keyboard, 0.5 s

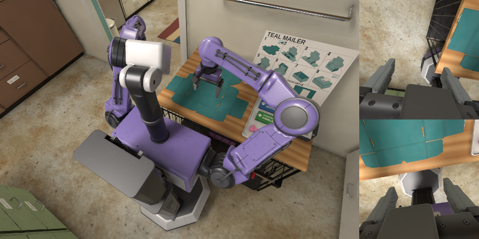R 85 573 508, 0 100 0, 86 0 -50, 94. L -241 634 790, -1 100 -6, 88 -2 -48, 94. Base. Camera 798, -6 85 53, 100 7 0

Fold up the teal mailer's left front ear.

L> d34 f79 s66 k13 q1 j7
